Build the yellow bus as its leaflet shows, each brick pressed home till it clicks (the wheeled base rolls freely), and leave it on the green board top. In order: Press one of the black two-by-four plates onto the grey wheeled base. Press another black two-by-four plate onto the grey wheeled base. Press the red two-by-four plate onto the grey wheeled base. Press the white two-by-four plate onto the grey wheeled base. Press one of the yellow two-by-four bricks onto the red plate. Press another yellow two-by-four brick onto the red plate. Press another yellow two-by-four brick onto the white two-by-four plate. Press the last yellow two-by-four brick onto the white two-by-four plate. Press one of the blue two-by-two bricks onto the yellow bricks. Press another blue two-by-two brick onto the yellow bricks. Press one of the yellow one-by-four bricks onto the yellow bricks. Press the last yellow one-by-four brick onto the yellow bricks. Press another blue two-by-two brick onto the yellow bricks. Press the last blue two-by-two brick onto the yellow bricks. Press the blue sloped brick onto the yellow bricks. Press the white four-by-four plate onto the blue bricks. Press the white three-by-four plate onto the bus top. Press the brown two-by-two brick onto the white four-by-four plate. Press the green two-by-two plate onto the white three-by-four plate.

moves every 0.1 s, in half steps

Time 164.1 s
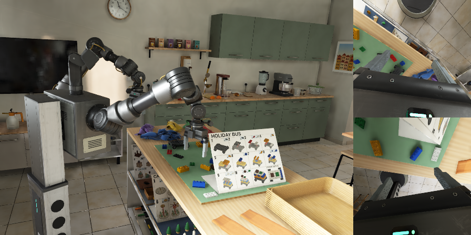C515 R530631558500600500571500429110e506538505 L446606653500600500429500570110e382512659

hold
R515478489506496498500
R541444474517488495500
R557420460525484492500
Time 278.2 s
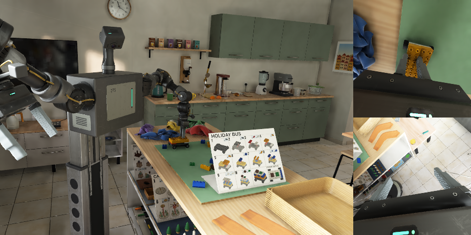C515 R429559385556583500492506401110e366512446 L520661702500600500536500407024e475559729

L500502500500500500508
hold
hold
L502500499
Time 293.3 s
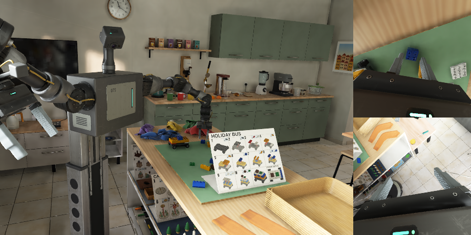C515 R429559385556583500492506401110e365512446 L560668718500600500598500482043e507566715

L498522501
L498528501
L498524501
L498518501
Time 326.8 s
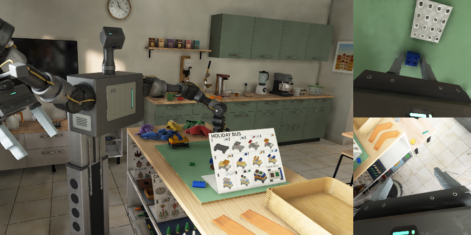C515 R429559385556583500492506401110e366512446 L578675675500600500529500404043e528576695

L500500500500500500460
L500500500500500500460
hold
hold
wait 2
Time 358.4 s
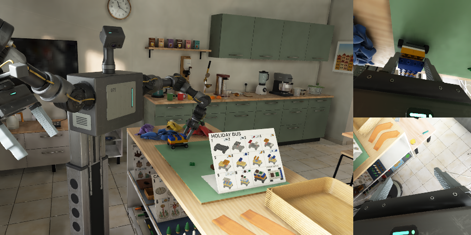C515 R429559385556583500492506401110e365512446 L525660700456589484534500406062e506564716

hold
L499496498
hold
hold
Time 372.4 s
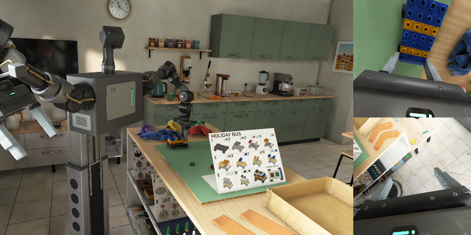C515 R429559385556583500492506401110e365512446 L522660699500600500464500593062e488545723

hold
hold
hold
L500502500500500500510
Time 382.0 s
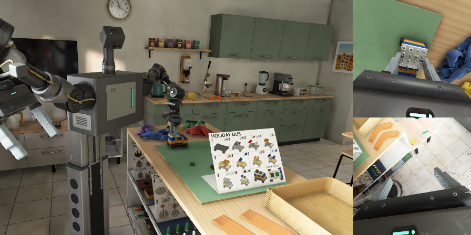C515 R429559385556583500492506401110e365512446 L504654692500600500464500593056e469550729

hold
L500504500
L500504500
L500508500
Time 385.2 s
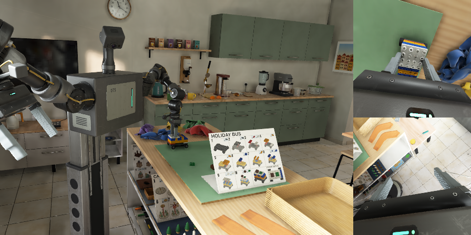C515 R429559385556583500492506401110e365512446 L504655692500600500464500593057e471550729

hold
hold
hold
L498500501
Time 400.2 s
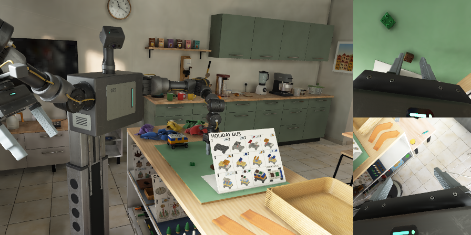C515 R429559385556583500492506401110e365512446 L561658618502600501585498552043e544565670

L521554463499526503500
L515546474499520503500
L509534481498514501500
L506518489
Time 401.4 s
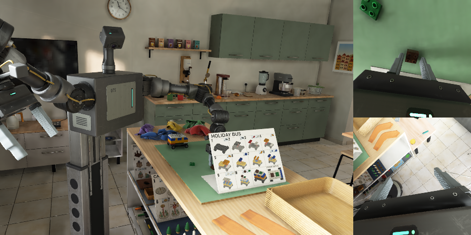C515 R429559385556583500492506401110e365512446 L565671611500600500593500537043e546573660

L498520501
L500512500
L500506500
hold
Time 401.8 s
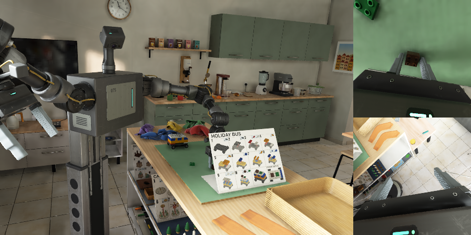C515 R429559385556583500492506401110e365512446 L565674611500600500593500537043e546574660

hold
L500500500500500500460
L500500500500500500460
L500500500500500500460
L500500500500500500461
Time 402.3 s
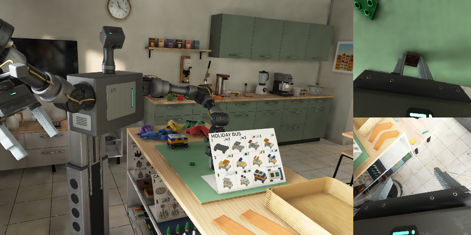C515 R429559385556583500492506401110e365512446 L565674611500600500593500537032e546574660

hold
hold
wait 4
L493468509
L484438520
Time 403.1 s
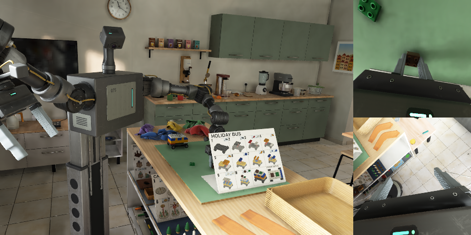C515 R430559385555583500492506401110e365512446 L564671612500600500593500537030e546574661

L476420534e488452553
L466424547e481452562
L454432561e474458572
L446444573e466460582
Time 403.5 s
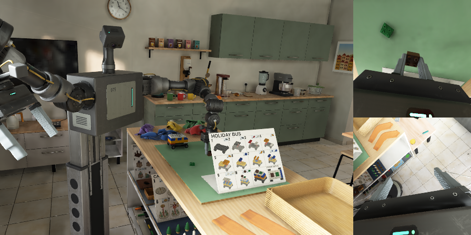C515 R429559385556583500492506401110e365511446 L558657620501600500593500537030e542564674

Re501500502 L440458582e456466586
L437470586501502502500e449478589
L432484590e440498593
L431494593e430506591
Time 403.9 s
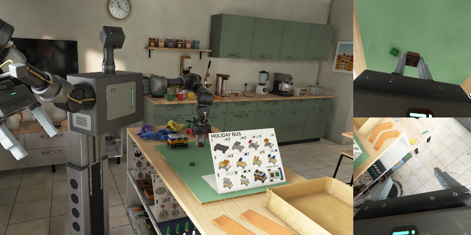C515 R429559385556583500492506401110e365512446 L544650640500600500593500536030e532560692

L430500595
L429500593
L429502593
L429500593
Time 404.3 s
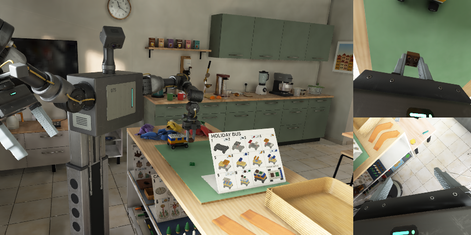C515 R429559385556583500492506401110e365512446 L529651659500600500593500536030e513563711

L429500593
L429500593500502500500
L429502593e371490560
Re500500500 L433502592e375464545
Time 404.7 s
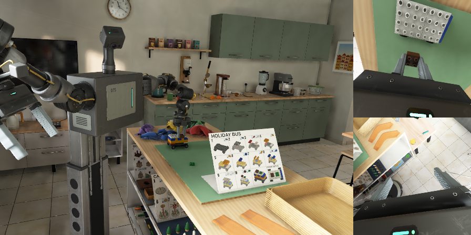C515 R429559385556583500492506401110e365512446 L515651678500600500594500535030e487565725

L440500582e392448531
L451498569e410452519
L463498551e433462511
L476500534e454484504
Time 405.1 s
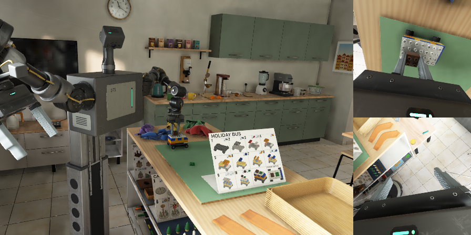C515 R429559385556583500492506401110e365512446 L505650691500600500594500535030e469555730

L486500519e475492502
Le491500499
hold
hold
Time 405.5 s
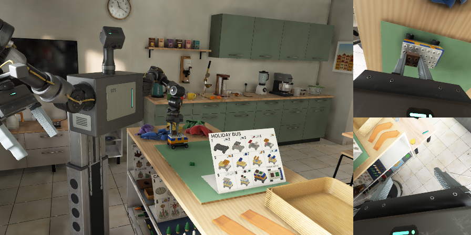C515 R429559385556583500492506401110e365512446 L504651693500600500594500535030e465554730

hold
L500506500
L500512500
L502512499
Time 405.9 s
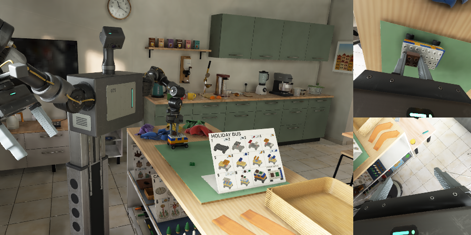C515 R429559385556583500492506401110e365512446 L504652692500600500593500535030e466555730

L502506499
hold
hold
L498502501
L498506501
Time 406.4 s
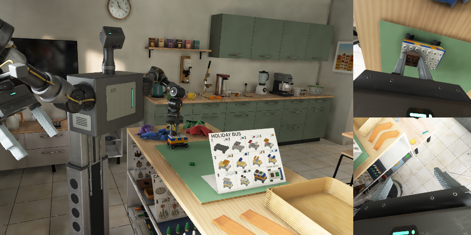C515 R429559385556583500492506401110e365512446 L504653692500600500593500535030e466555730

L500510500
L501512502
L501516502
L501518502
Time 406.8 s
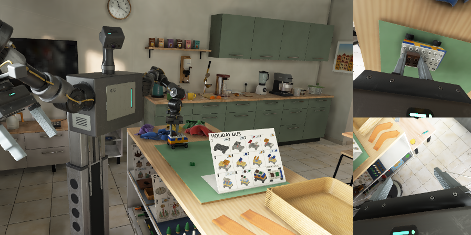C515 R429560385556583500492506401110e365512446 L504654692500600500594500535030e466555730

L501516502
hold
L503510501
L503504501
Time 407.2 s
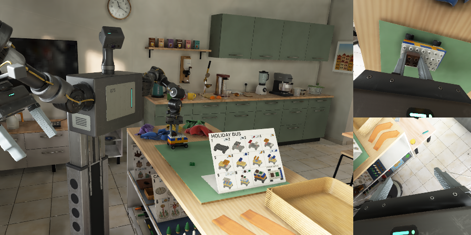C515 R429560385556583500492506401110e365512446 L504654692500600500594500535030e467555730

hold
hold
hold
hold
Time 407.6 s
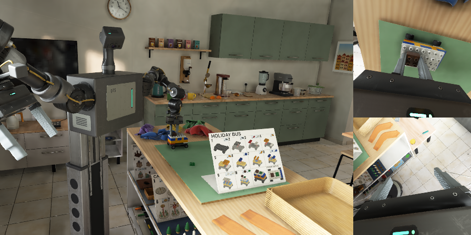C515 R429559385556583500492506401110e365512446 L504654692500600500594500535030e466555730

hold
hold
hold
hold
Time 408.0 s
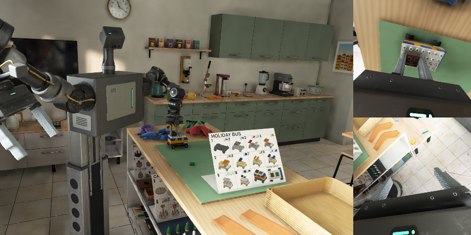C515 R429559385556583500492506401110e365512446 L504654692500600500594500535030e467555730

hold
hold
hold
hold
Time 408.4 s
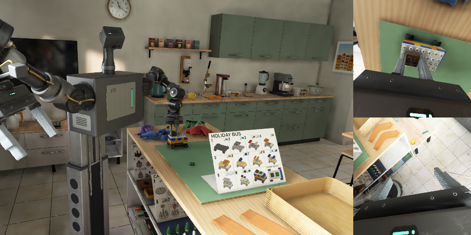C515 R429559385556583500492506401110e365512446 L504654692500600500594500535030e467555730

hold
hold
L500504500500500500510
L500504500500500500509
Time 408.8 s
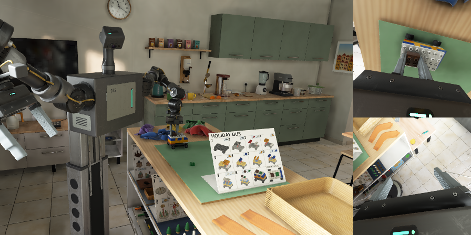C515 R429559385556583500492506401110e365512446 L504654692500600500594500535031e467555730

hold
L501502502
hold
hold
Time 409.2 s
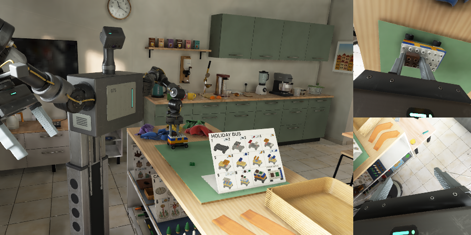C515 R429559385556583500492506401110e365512446 L504654692500600500594500535039e467555730

hold
hold
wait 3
L500488500
L501476497
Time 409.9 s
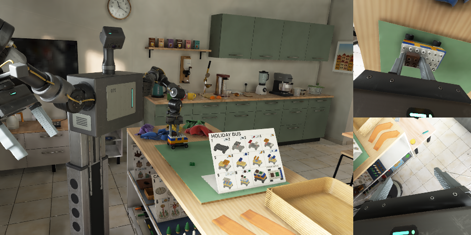C515 R429559385556583500492506401110e365512446 L504654693500600500594500535039e466555730

L505472487500502500500
L512478471500506500504
L520484455500508500500e556496489
L525490441501508502500e579492486
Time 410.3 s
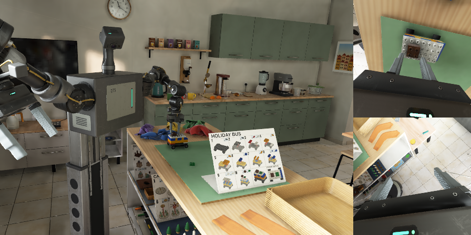C515 R429559385556583500492506401110e365512446 L506648687500600500595500532043e471553729

L532494423500510500500e602510474
L539498409500514500500e618524465
L540502405500514500500e622538454
L538502401500514500500
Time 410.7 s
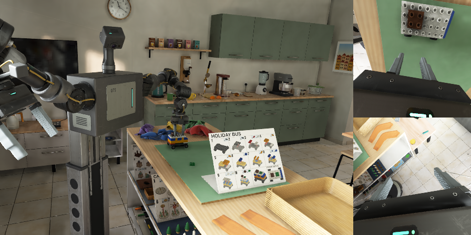C515 R429559385556583500492506401110e365512446 L513648670500600500597500524043e494557722

L539500403500514500500
L541500402498516501500e612546426
L539500407500514500500e605526420
L538500410500514500500e596508415
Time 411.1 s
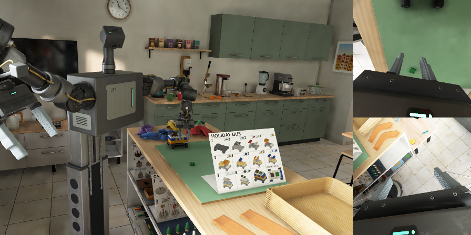C515 R429559385556583500492506401110e365511446 L521648650500600500599500514043e516566708

L537510413500514500500e588498410
L535524413500514500500e580492412
L532542421500514500500e570492409
L530554428500514500500e560496411
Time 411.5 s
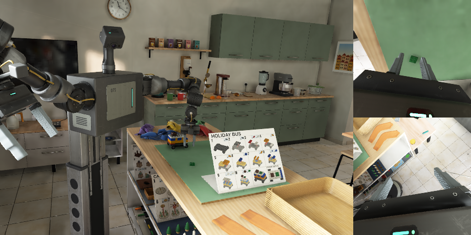C515 R429559385556583500492506401110e365512446 L528651635500600500600500506043e533565690

L525562441500512500500e544514425
L519564453499512498500e530528444
L513554468497508499500
L508540479497506499500
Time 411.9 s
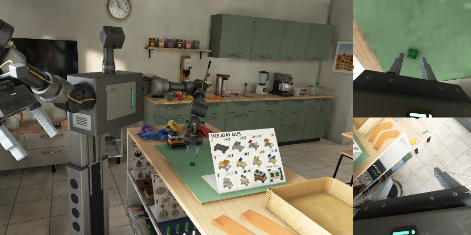C515 R429559385556583500492506401110e365512446 L533665623500600501600500496043e540569677

L505524487
L502510495500502500500
hold
L498498501
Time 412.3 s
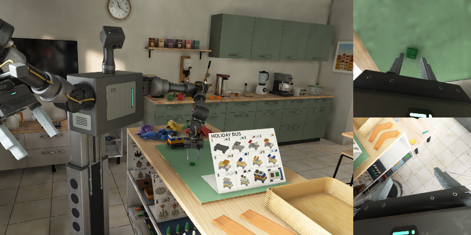C515 R429559385556583500492506401110e365512446 L534668621500600500600500495043e541571675

hold
L498504501
L498514501
L498522501
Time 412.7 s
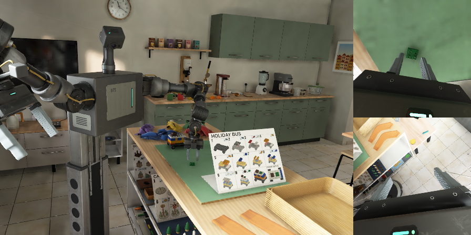C515 R429559385556583500492506401110e365512446 L533669621500600500600500495043e541572674

L500526500
L500524500
L500518500
L500510500
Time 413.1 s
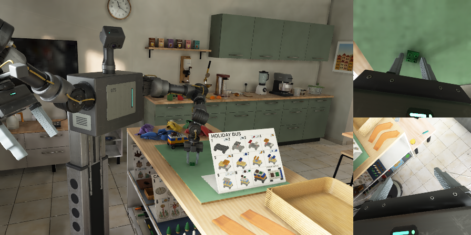C515 R429559385556583500492506401110e365512446 L533674621500600500600500495043e541575674

hold
L500502500
L500500500500500500460
L500500500500500500460
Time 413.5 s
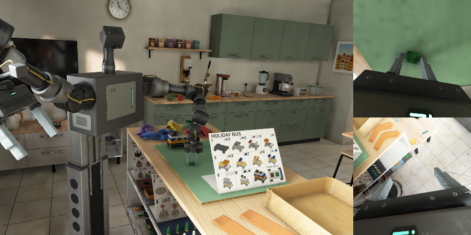C515 R429559385556583500492506401110e365512446 L533674621500600500600500495042e541575674

L500500500500500500460
L500500500500500500465
hold
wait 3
L497470512500498500500
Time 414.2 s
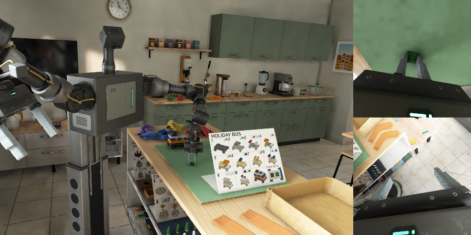C515 R429559385556583500492506401110e365512446 L533674621500600500600500495024e541575674

L493438525500496500500
L489420541500492500500
L486424554500490500500
L483432572500486500500
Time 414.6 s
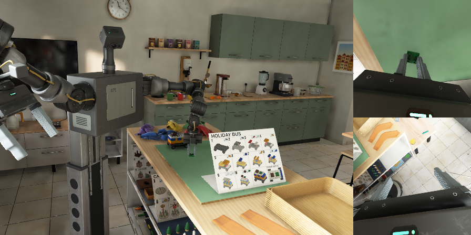C515 R429559385556583500492506401110e365512446 L532661628500600500600500499024e537568684

L479442589500484500500
L477458599501484502500
L475472604501484502500
L475486609500484500500
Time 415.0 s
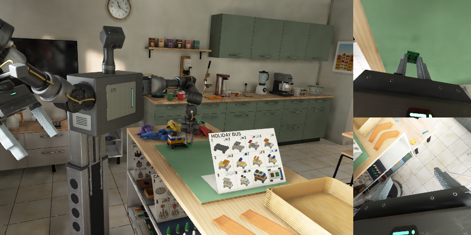C515 R429559385556583500492506401110e365512446 L527651648500600500599500511024e521563704

L474494611500482500500
L473500614502482499500
L474500611502482499500
L472500612500484500500e379490558
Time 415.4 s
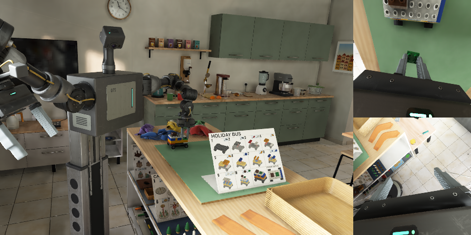C515 R429559385556583500492506401110e365512446 L522650671500600500597500523024e496564722

Re500500500 L473500609500484500500e390472543
L477500599502486499500e411458527
L481500582502488499500e433464516
L487498562500490500500
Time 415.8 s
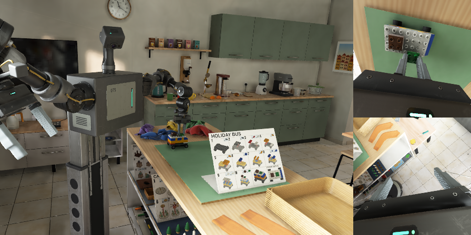C515 R429559385556583500492506401110e365512446 L517650691500600500595500532024e477557728

L493500544500492500500
L495500524
hold
hold
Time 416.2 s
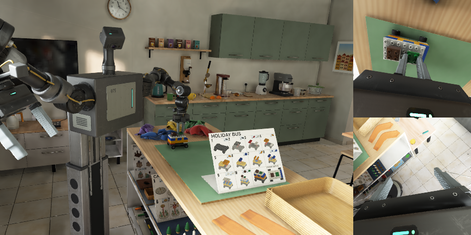C515 R429559385556583500492506401110e366512446 L515650697500600500593500536024e471556729

hold
hold
L499506498
L499510498
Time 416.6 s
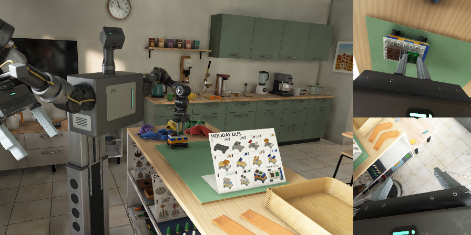C515 R429559385556583500492506401110e366512446 L515651696500600500593500536024e472556729

L499510498
L500506500
hold
hold
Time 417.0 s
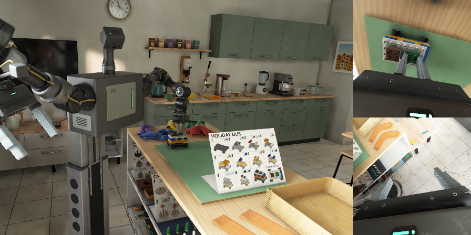C515 R429559385556583500492506401110e366512446 L515652696500600500593500536024e472556729

L500500500
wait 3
L501500502
L501502502
L500504500
L500510500
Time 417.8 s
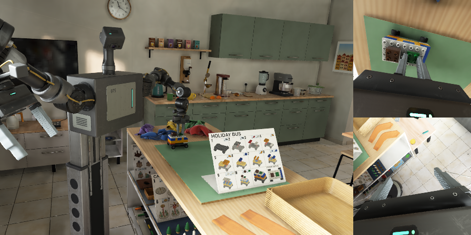C515 R429559385556583500492506401110e366512446 L515653696500600500593500536024e472556729

L500512500
L500516500
L501518502
hold
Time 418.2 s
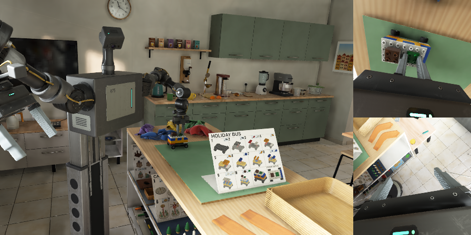C515 R429560385556583500492506401110e366512446 L515654696501600500593499536024e473556729

hold
L501508502
L501502502
hold
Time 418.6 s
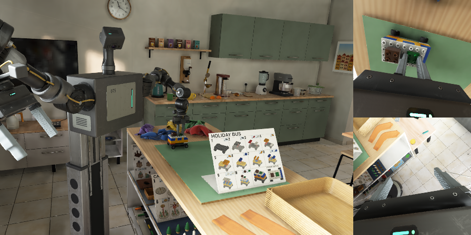C515 R429559385556583500492506401110e366512446 L516654696501600500593499536024e473556729

hold
hold
hold
hold
